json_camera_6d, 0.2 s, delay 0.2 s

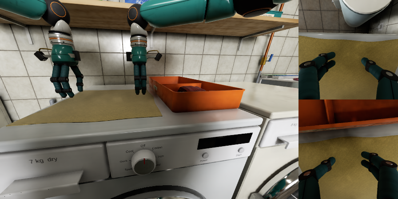R -36 -46 400, 1 96 29, 12 29 -95, 63, tips 0 -41 146, 12 40 147, -12 40 146. L -278 -35 369, 1 95 30, -13 -30 95, 64, tips 0 41 146, 12 -39 147, -12 -40 147. Base. Head -10 18. Camera 120, 0 -95 -31
{"right": {"position": [-0.036, -0.046, 0.400], "rotation": [0.993, -0.040, 0.110, 0.117, 0.291, -0.950], "gripper": 0.063, "thumb": [0.000, -0.041, 0.146], "index": [0.012, 0.040, 0.147], "middle": [-0.012, 0.040, 0.146]}, "left": {"position": [-0.278, -0.035, 0.369], "rotation": [-0.991, 0.053, -0.119, -0.130, -0.300, 0.945], "gripper": 0.064, "thumb": [0.000, 0.041, 0.146], "index": [0.012, -0.039, 0.147], "middle": [-0.012, -0.040, 0.147]}, "base": [0.000, 0.000, 0.000], "head": [-0.173, 0.313]}

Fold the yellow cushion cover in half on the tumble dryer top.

{"right": {"position": [-0.036, -0.021, 0.409], "rotation": [0.993, -0.040, 0.110, 0.117, 0.293, -0.949], "gripper": 0.063, "thumb": [0.000, -0.040, 0.146], "index": [0.012, 0.039, 0.147], "middle": [-0.012, 0.040, 0.146]}, "left": {"position": [-0.278, -0.010, 0.377], "rotation": [-0.991, 0.054, -0.120, -0.130, -0.298, 0.946], "gripper": 0.064, "thumb": [0.000, 0.041, 0.146], "index": [0.012, -0.040, 0.147], "middle": [-0.012, -0.040, 0.147]}, "base": [0.000, 0.000, 0.000], "head": [-0.173, 0.313]}
